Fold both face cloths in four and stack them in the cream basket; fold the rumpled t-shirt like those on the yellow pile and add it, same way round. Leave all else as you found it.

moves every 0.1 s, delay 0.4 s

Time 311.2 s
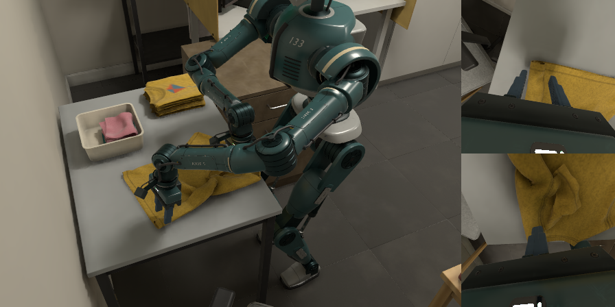C543 R510735479501600500447500585000e477684547 L451741437486598490444500583045e527664423

R500502500 L500501501
hold
hold
L500500500500500500491
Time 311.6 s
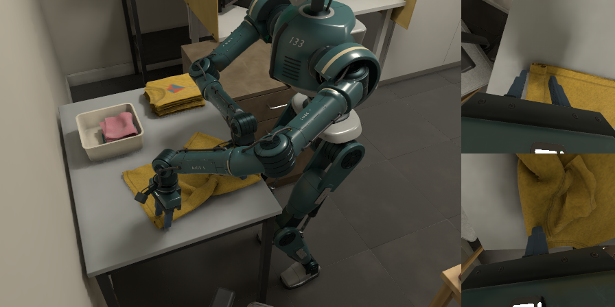C543 R511741478501600500447500585000e479686547 L450744437486598490444500583045e526665424

hold
hold
hold
L500500500500500500490
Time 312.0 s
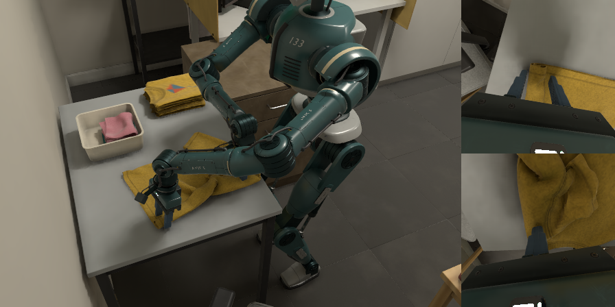C543 R511741478501600500447500585000e479686546 L450744437486598490444500583040e526665424

hold
hold
hold
L500500500500500500492
